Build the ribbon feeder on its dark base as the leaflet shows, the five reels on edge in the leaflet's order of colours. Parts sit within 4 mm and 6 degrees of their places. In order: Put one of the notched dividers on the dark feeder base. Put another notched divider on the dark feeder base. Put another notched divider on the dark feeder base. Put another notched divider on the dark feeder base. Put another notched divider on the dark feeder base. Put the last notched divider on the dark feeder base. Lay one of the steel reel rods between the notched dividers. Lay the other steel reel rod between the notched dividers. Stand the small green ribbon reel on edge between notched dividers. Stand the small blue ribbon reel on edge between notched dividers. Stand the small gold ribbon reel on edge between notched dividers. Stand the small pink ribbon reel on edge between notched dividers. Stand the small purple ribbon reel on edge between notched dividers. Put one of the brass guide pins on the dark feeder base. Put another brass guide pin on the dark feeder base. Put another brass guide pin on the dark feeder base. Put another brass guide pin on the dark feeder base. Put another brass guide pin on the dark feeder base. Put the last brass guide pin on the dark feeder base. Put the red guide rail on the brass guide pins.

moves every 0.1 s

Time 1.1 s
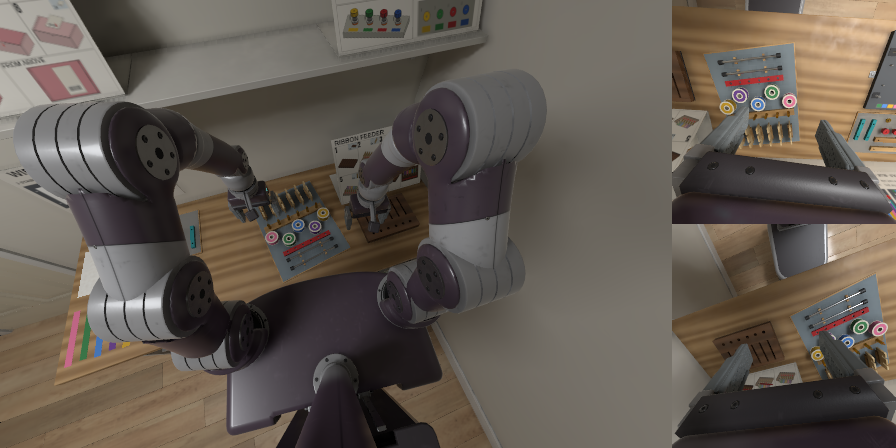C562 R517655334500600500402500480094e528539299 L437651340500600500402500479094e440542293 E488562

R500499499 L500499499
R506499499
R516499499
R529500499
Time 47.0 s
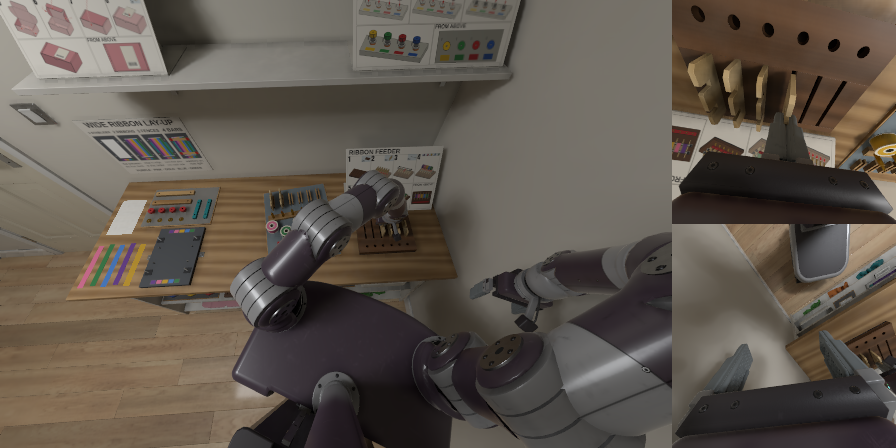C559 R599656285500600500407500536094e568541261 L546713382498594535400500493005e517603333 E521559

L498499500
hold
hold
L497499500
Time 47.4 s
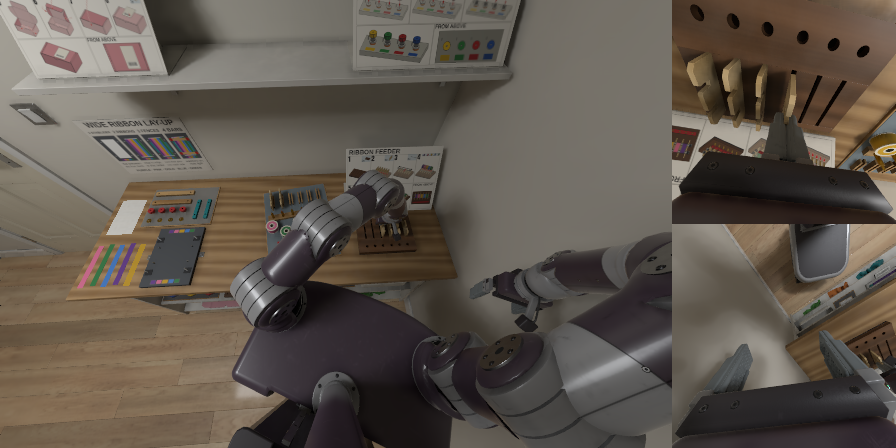C559 R599656285500600500407500536094e568541261 L546713382498594535400500493005e517603333 E521559

hold
hold
hold
L499503500
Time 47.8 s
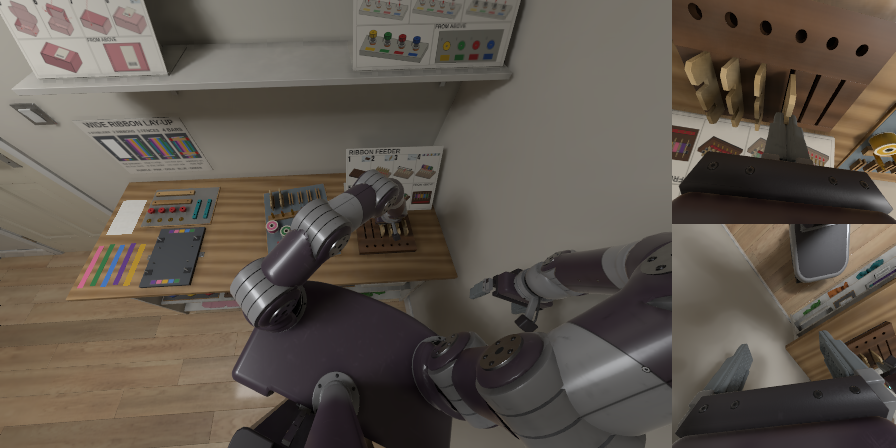C559 R599656285500600500407500536094e568541261 L545713382498594535400500493005e517603333 E521559

L499507500501501500500
L499508500
L499507499
L499507499
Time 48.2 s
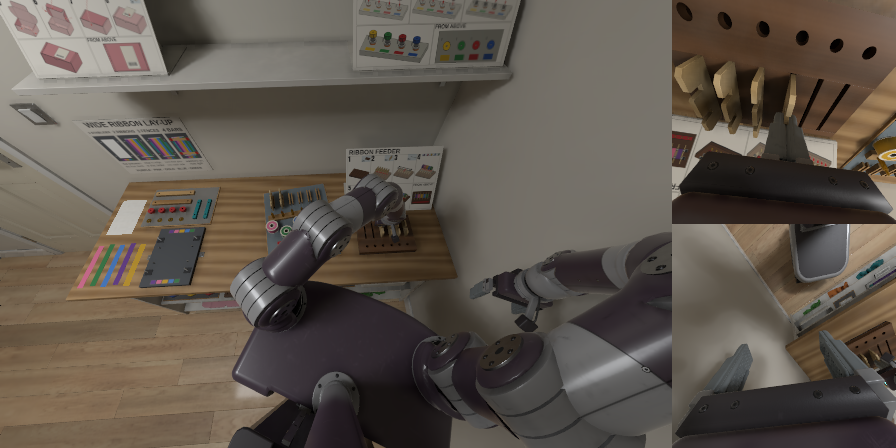C559 R599656285500600500407500536094e568541261 L545716383498593536400500494005e517606333 E521559

L498509499
L498508500
hold
hold
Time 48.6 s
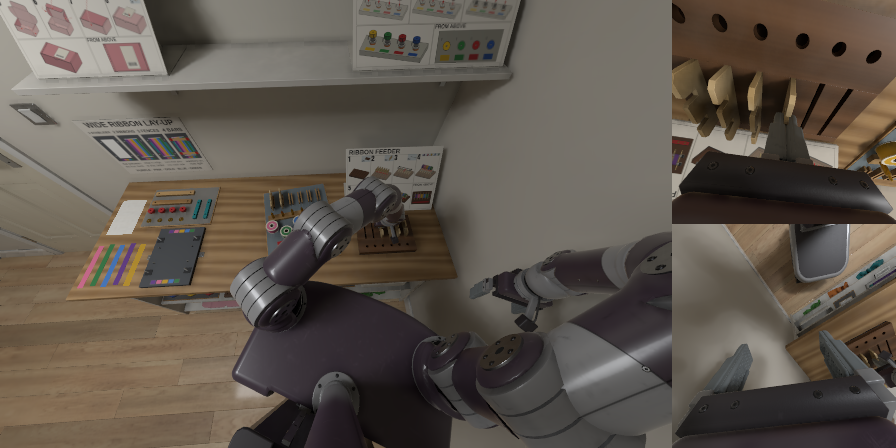C559 R599657285500600500407500536094e568541261 L545719383498594535400500494005e517608333 E521559

hold
L498500499500500500519
hold
hold
hold
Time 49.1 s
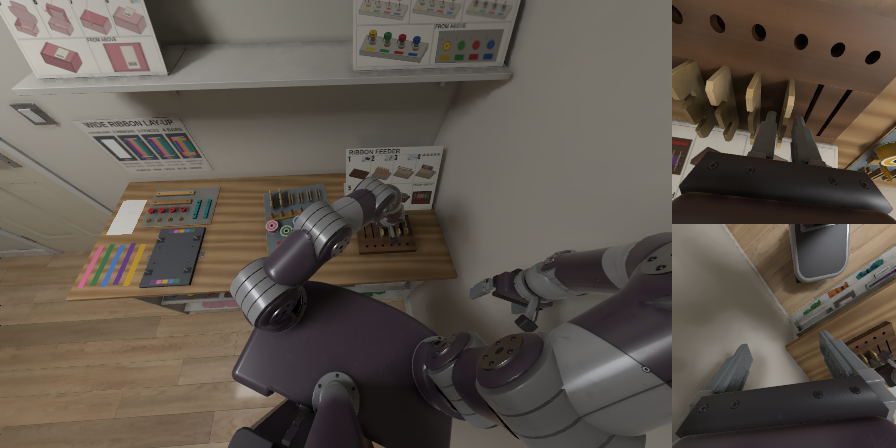C559 R599656285500600500407500536094e568541261 L545719382498594535400500494024e517609334 E521559

L500492500
L500481500
L496471500
L491465501499499500500
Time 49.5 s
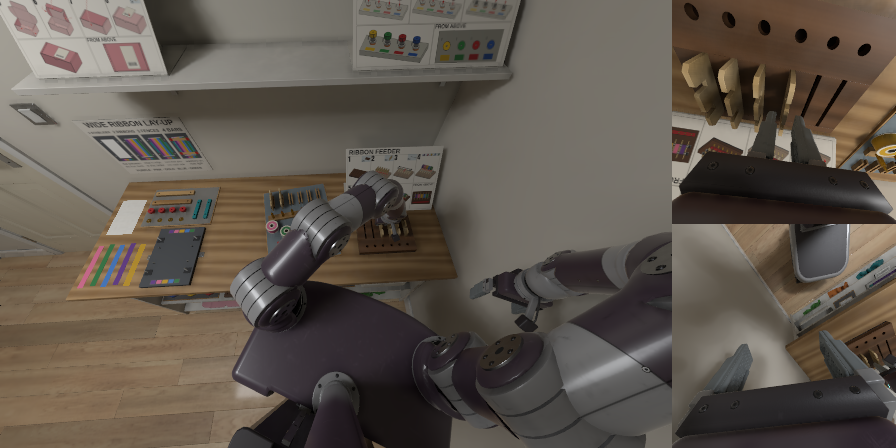C559 R599656285500600500407500536094e568541261 L545713383498594535400500494024e516602333 E521559

L479471505496499500500
L463484511494498500500
L452494515493498500500
L448497516492498499500
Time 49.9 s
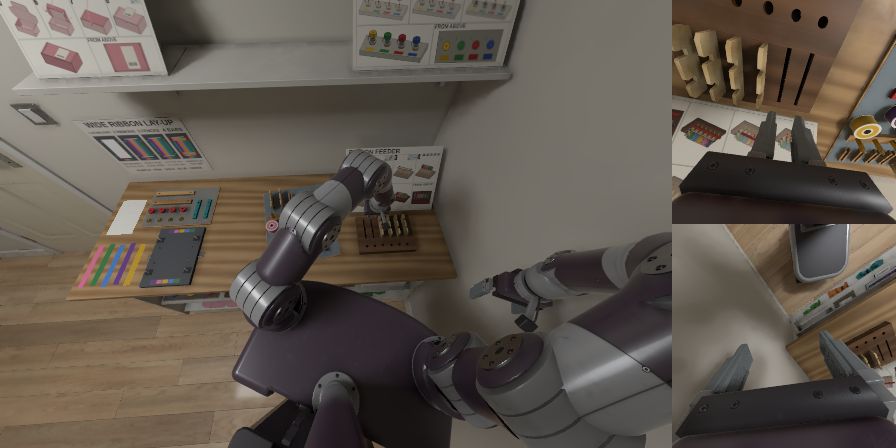C559 R598656285500600500407500536094e568541261 L534704386498596529400500492024e507591339 E521559

L447498515493498499500
L447498515494498500500
L448497516495498500500
L449498516496497500500
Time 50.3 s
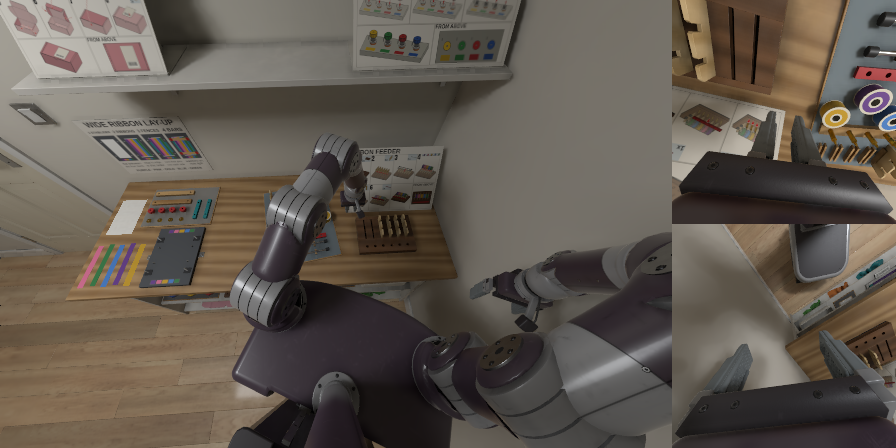C559 R599656285500600500407500536094e568541261 L508703394499598518401501489024e493588348 E521559

L449498516
L449498517499498501500
L449498517499498501500
L449499517500498501500
